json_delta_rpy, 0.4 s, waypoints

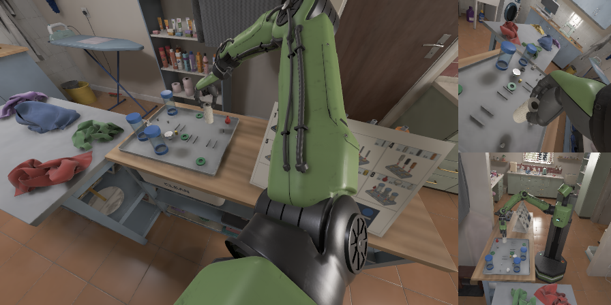R 567 -446 154, 0 0 -100, 85 52 0, 30, tips 15 25 124, 24 69 125, 6 70 125, -10 42 56. Base. Head -49 48. Camera 102 -59 514, 44 -50 -75, -75 -66 0

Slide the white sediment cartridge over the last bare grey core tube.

{"arm": {"position": {"x": 0.0, "y": -0.3, "z": 0.8}, "rotation": {"roll": 0.0, "pitch": 0.0, "yaw": -0.1}, "grip": 0.16, "thumb": {"thumb_x": 0.5, "thumb_y": 17.0, "thumb_z": -4.8}, "index": {"index_x": -1.3, "index_y": -7.7, "index_z": -1.6}, "middle": {"middle_x": 0.0, "middle_y": -9.5, "middle_z": -3.0}, "ring": {"ring_x": 0.1, "ring_y": -0.8, "ring_z": 0.5}}, "base": {"forward": 0.0, "left": 0.0, "turn_left": -0.2}, "head": {"pan": 0.1, "tilt": 0.0}}
